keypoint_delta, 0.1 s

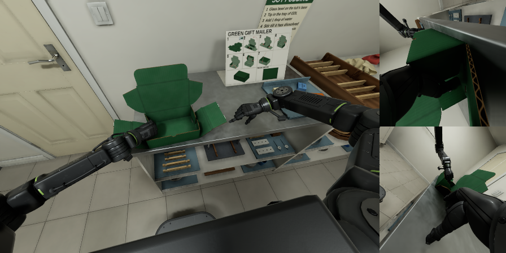R 234 494 413, -38 93 2, -91 -37 -17, 61, tips 13 -11 103, 15 89 104, 4 38 80, -8 31 68, -17 31 56. L -179 489 387, -18 43 88, -98 -1 -20, 0, tips 20 -33 105, 14 -41 104, 5 -38 53, -9 -36 47, -19 -35 43. Base. Head -12 52. Camera 535, 0 79 62, 100 0 0

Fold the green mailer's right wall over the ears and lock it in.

R500500500517507504482493497t500501500i502501500m499546525r497552536l493549534 L500504500500497501500496501t505462476i509532474m500500500r500500500l501501501 B500500500
